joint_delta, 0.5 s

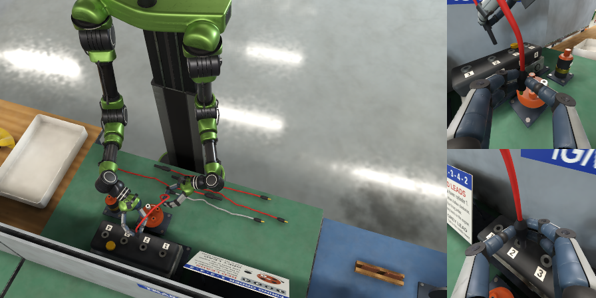R joints -21 15 85 56 -67 39, 647 113 266, 73 48 -48, 60 -79 11, 14, tips 0 -17 144, 12 16 146, -12 14 146. L joints 25 -14 95 70 -101 -12, 457 154 185, 76 -60 -24, -64 -74 -18, 8, tips 0 14 144, 12 -12 146, -12 -11 146. Torso joints 824. Base. Camera 1087 631 1852, -50 -16 -85, -31 95 0

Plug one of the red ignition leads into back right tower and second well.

R509514389654591341486t500519492i500482492m500483493 L401488472633569512492t500476488i500522489m500521490 B500500500
